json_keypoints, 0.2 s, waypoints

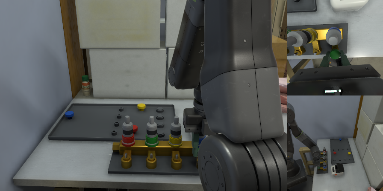R 311 -89 814, 0 0 -100, -33 -94 0, 32. Base. Camera -186 249 1228, 87 -30 -39, -33 -94 -1
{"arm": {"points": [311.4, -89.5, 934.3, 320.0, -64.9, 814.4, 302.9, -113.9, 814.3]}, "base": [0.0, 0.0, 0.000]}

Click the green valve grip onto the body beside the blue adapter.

{"arm": {"points": [313.4, -89.9, 937.0, 323.2, -60.6, 817.2, 303.0, -118.0, 816.9]}, "base": [0.4, 0.2, 0.000]}
